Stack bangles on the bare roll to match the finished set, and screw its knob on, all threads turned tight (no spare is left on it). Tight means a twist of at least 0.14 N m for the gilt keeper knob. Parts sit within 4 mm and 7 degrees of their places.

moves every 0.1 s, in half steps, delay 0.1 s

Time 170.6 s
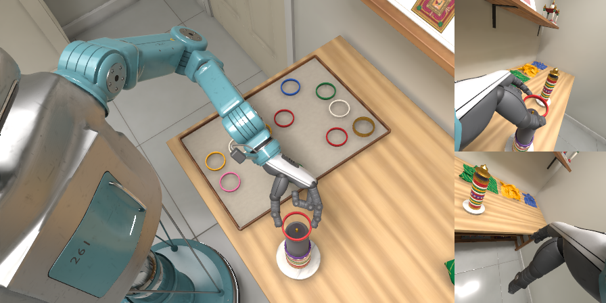C561 R477701198500600500597500476096t515488623i521606624m504606625e387680198 L504709321494560420400500507036t516489625i515420626m506456566e445693424

L500510500t502493499
L500520500
L500530500
L500536500
L500542500
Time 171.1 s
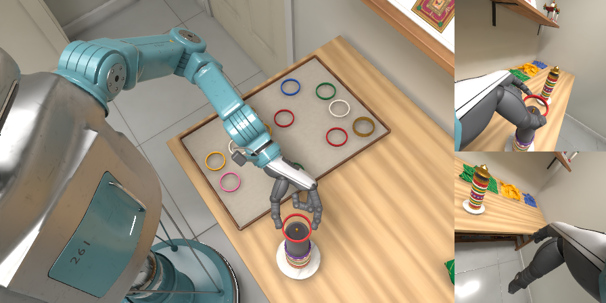C561 R477701198500600500597500476096t515488623i521606624m504606625e387680198 L504714321494560420400500508036t517489624i515420626m506456566e443694423

L500546500
L500552500t499494500
L498556502
L500566502
L500572500
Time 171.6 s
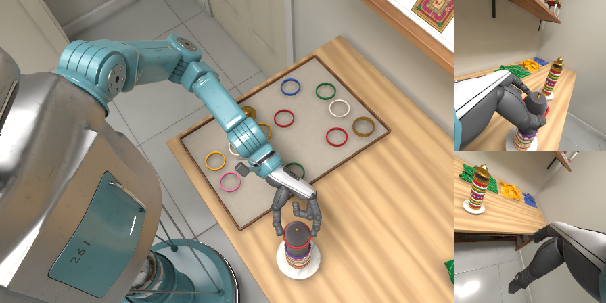C561 R477701198500600500597500476096t515488623i521606624m504606625e387680198 L503726321494560420400500508036t516489624i515420626m506456566e440697421

L500568500
L500554500
L500536500
L500522500
L500510500
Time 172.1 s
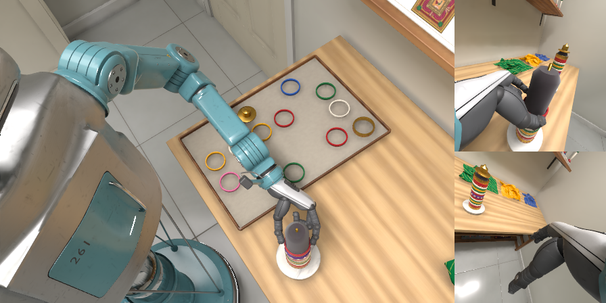C561 R477701198500600500597500476096t515488623i521606624m504606625e387680198 L503741321494560420400500508036t516489624i515420626m506456566e438701418

hold
hold
Lt501495500i500505500
Lt500498500i500502500
Lt500501500i500499500
Lt500501500i500499500
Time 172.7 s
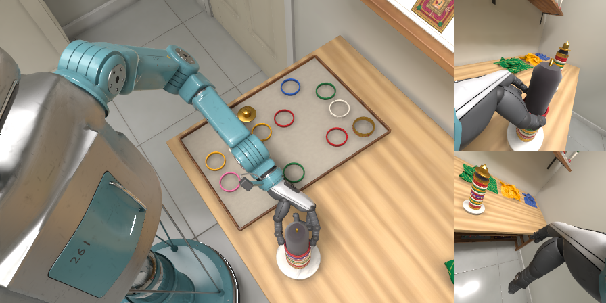C561 R477701198500600500597500476096t515488623i521606624m504606625e387680198 L503742321494560420400500508036t516489624i515419626m506456566e437702418

Lt500502500i500498500
Lt500503500i500498500
Lt500504500i500496500
Lt499502500i500496500m500500504
Lm500500506
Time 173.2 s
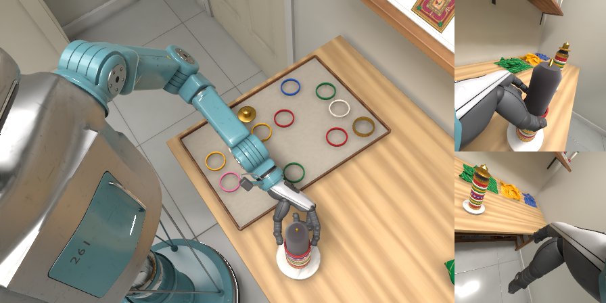C561 R477701198500600500597500476096t515488623i521606624m504606625e387680198 L503742321494560420400500508041t516493624i515416626m506456566e437702418

Lm500500506
Lm500500504
L502488504m500500503
L501472508
L502450516
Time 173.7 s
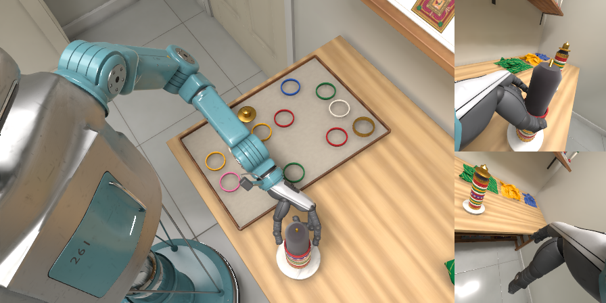C561 R477701198500600500597500476096t515488623i521606624m504606625e387680198 L504741322494560420400500508043t515494624i515413626m506457573e437701418

L502432522
L505410529e518450546
L507398535e523436553
L510394543500498500500e525422555
L509396547
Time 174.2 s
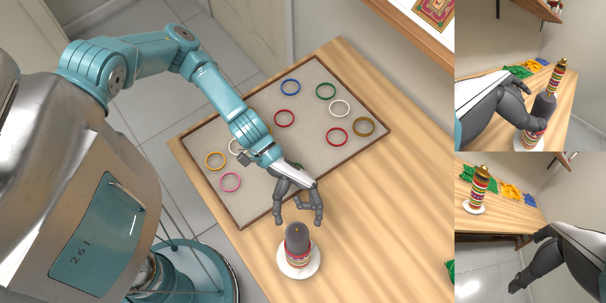C561 R477701198500600500597500476096t515488623i521606624m504606625e387680198 L505722328494560420400500507043t515494624i515413626m506456574e441691428

L511400555
L510412561500500500500
L504440561e484408543
L498470560e459456528
L498486564e444486523
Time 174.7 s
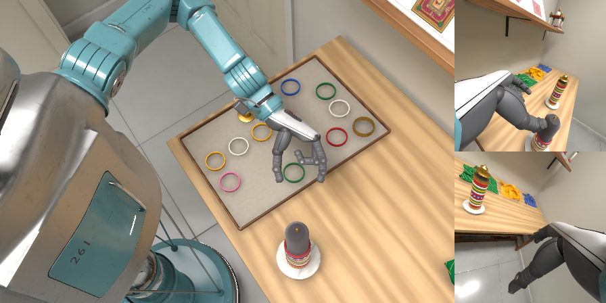C561 R477701198500600500597500476096t515488623i521606624m504606625e387680198 L507699343495560420400500506043t515494624i515413626m506456574e443664442

L491506571e432502517
L482534585e411528509
L471560590e396554496
L464574583e394576477
L459580572e405572468
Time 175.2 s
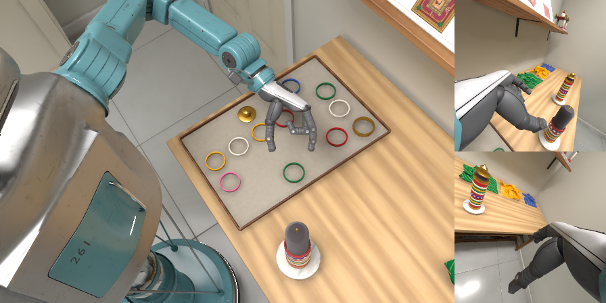C561 R477701198500600500597500476096t515488623i521606624m504606625e387680198 L503704363495560420400500506043t515494624i515413626m506456574e422668445

L455584566
L454586564
L454588562
L452588560
L450588557
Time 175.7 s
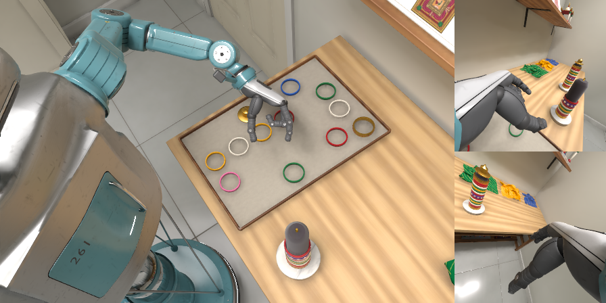C561 R477701198500600500597500476096t515488623i521606624m504606625e387680198 L491725380495560420400500506043t515494624i515413626m506456574e400684435

L448588555
L448588555
L446588555
L447588553
L449582549
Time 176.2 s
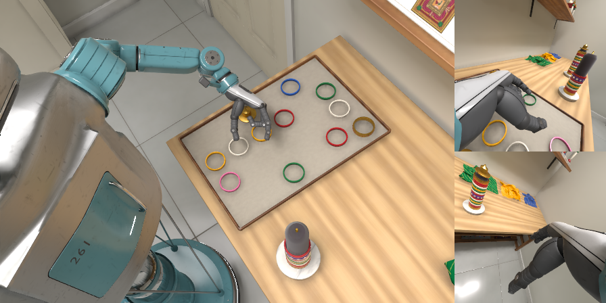C561 R477701198500600500597500476096t515488623i521606624m504606625e387680198 L477749395495560420400500506043t515494624i515413626m506456574e392693424

L454572542502500500500
L467558531e511512491
L478542518
L489526509
L496512504
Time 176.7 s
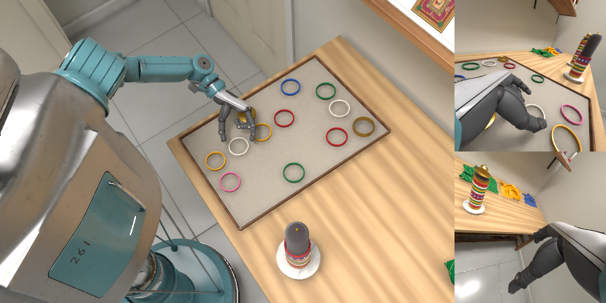C561 R477701198500600500597500476096t515488623i521606624m504606625e387680198 L467766404496560420400500506043t515494624i515413626m506456574e394698420

hold
hold
hold
L500518496
L501532494
L501534494
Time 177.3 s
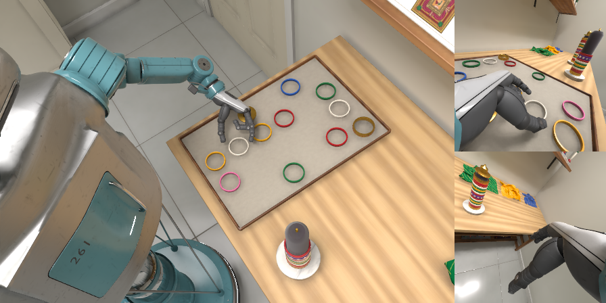C561 R477701198500600500597500476096t515488623i521606624m504606625e387680198 L466769405495560420400500506043t515494624i515413626m506456574e395699419

L500526498
L500514500
Lt500499500i500499500
Lt499494500i500504500m500500499
Lm500500497
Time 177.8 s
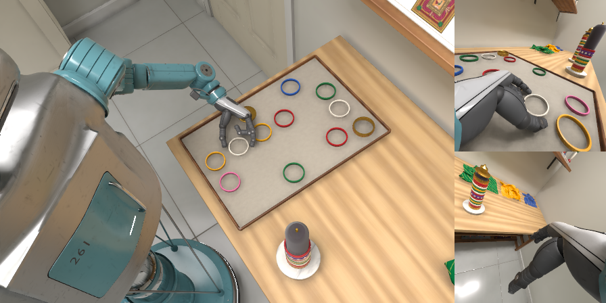C561 R477701198500600500597500476096t515488623i521606624m504606625e387680198 L466773404495560420400500506043t517493624i516413626m506456574e399702417

hold
Lt498495500i499505500m500500497
Lt498495500i499506500m500500497
Lm500500497
Lt498496500i499506500m500500497
hold
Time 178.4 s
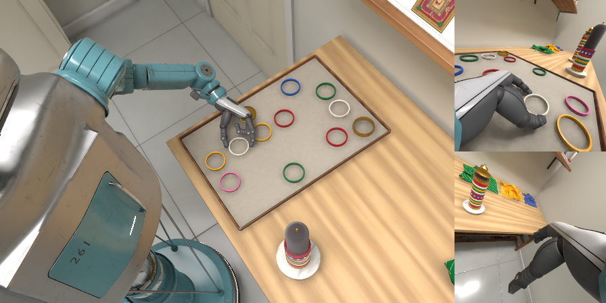C561 R477701198500600500597500476096t515488623i521606624m504606625e387680198 L466774404495560420400500506037t517488625i516416626m506456569e399702417

Lt498495499m500500497
hold
hold
Li499506499m500499500
hold
hold
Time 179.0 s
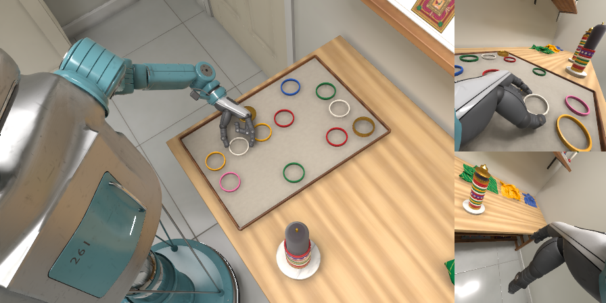C561 R477701198500600500597500476096t515488623i521606624m504606625e387680198 L466774404496560420400500506035t517487624i516417626m506456565e399702417

L500490500t499494500i500507500
L500472498
L505450490500498500500
L510434483
L517418468
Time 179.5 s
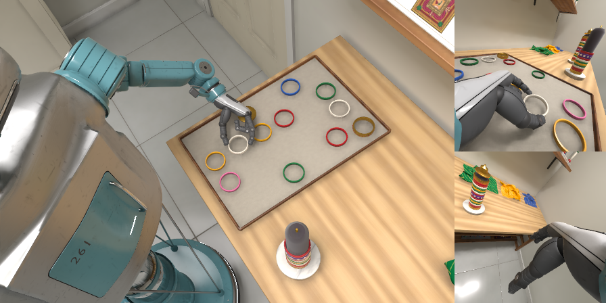C561 R477701198500600500597500476096t515488623i521606624m504606625e387680198 L467768403496560420400500506035t516487624i516418626m506455566e394699419

L525408452e466460523
L530408441e475460526
L533414433e489464527
L535420427
L538424423
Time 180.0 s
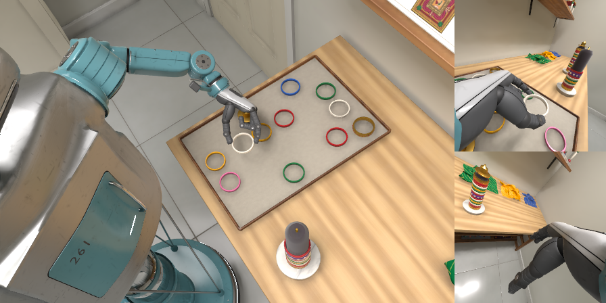C561 R477701198500600500597500476096t515488623i521606624m504606625e387680198 L473746391496561421400500505035t516487624i516418626m506455566e387690425

L540428420
L540432418
L541436414
L539440411498502500500
L539444407e575512511
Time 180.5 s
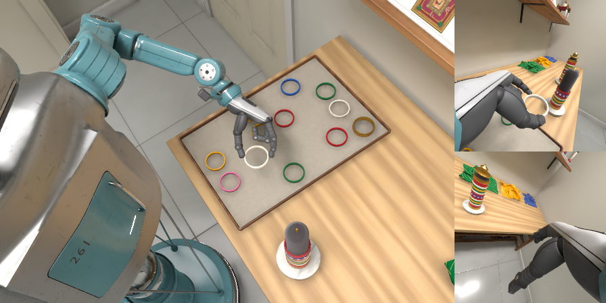C561 R477701198500600500597500476096t515488623i521606624m504606625e387680198 L484727370496561421400500505035t516487624i516418626m506455566e397683435

L539448407e566548480
L541450406t501493500i499506500e563572456
L541454406
L542460404500496500500
L540468403
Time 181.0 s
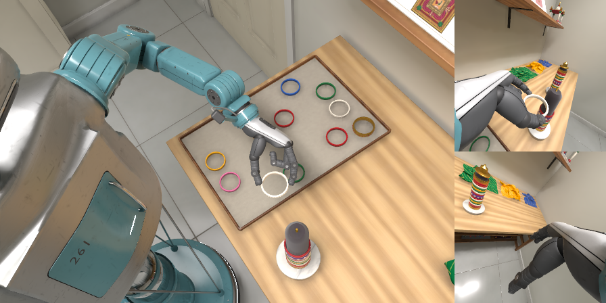C561 R477701198500600500597500476096t515488623i521606624m504606625e387680198 L494714345495560420400500507035t516487625i515418626m506455566e415694429

L535476409500494500500
L528486422
L517498445500496500500
L511506467500496500500
L504506484
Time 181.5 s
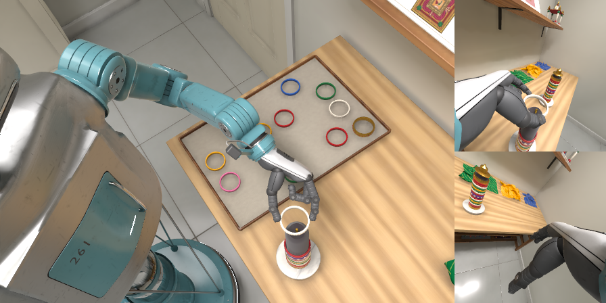C561 R477701198500600500597500476096t515488623i521606624m504606625e387680198 L503709324498560420400500503035t516487625i514417626m506455566e431708410

hold
hold
hold
L500510500
L500520502
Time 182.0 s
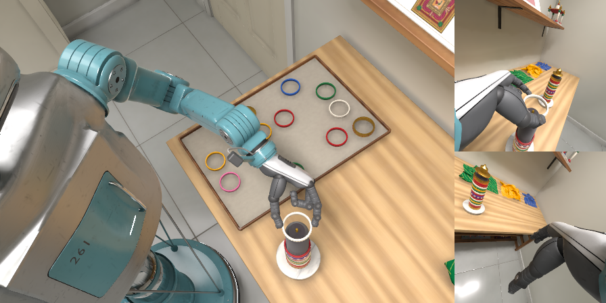C561 R477701198500600500597500476096t515488623i521606624m504606625e387680198 L503710321499560420400500502035t516487625i514417626m506455566e431709408

L500530502
L500536500
L500542500
L500546500t499494499i501507499
L500550500
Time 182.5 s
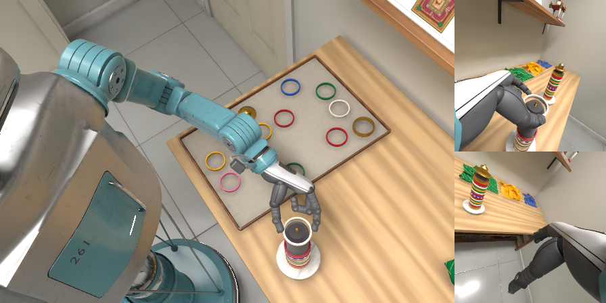C561 R477701198500600500597500476096t515488623i521606624m504606625e387680198 L503719322498560420400500502035t516487625i514417626m506455566e427710408

L500552500
L500558500
L500564500
L500560500
L500548500
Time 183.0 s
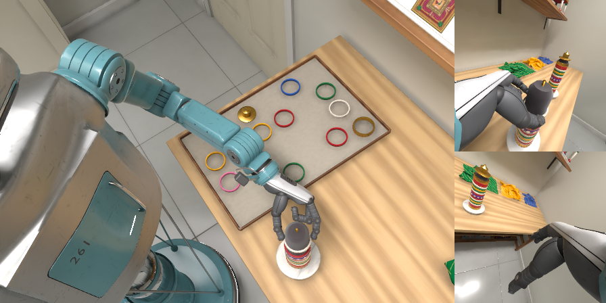C561 R477701198500600500597500476096t515488623i521606624m504606625e387680198 L503734322498560420400500502035t515487624i515418625m506455566e424711407

L500532500
L500520500
hold
hold
hold
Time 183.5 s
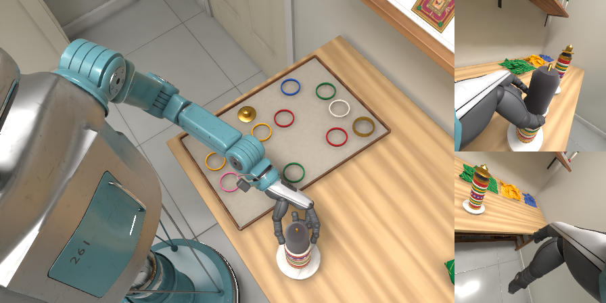C561 R477701198500600500597500476096t515488623i521606624m504606625e387680198 L503740322498560420400500502035t515487624i515418625m506455566e423711407

L500500500t501497500i501503500
Lt501500500i500501500
Lt500501500i500499500
Lt500502500i500498500
Lt500502500i500498500
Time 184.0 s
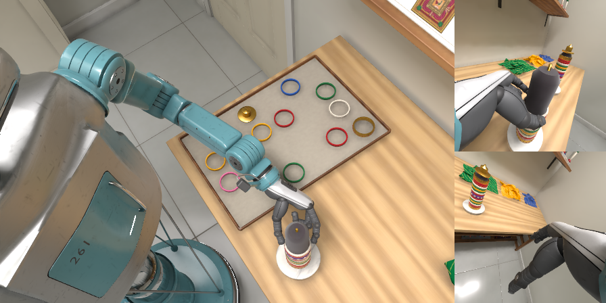C561 R477701198500600500597500476096t515488623i521606624m504606625e387680198 L503740322498560420400500502037t516489624i515417625m506455566e423711407

Lt500503500i500497500
Lt500506500i500495500m500501503
Lm500501505
Lm500500506
Lm500500505
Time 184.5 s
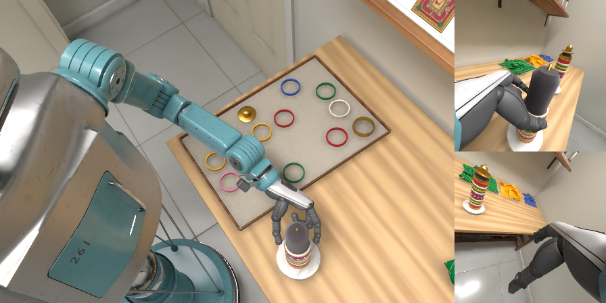C561 R477701198500600500597500476096t515488623i521606624m504606625e387680198 L503740322498560420400500502045t516495624i515412625m506456569e423711407

L502494502
L503482506500502500500m500500502
L512472519500506500500
L525464533500512500500
L537474552500518500500
